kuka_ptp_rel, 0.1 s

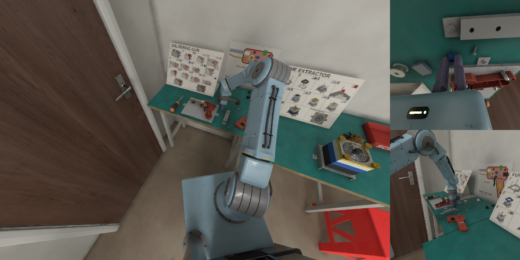R joints 27 55 25 87 -44 52 -71, 633 -115 24, 0 0 -100, -93 37 0, 12. Torso joints 511. Head -9 55. Camera 11 174 688, 57 -9 -82, -15 -99 0

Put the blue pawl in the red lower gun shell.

PTP_REL {A1 0.10, A2 -1.23, A3 0.38, A4 -0.15, A5 0.32, A6 1.54, A7 1.32}
GRIP(9.7)
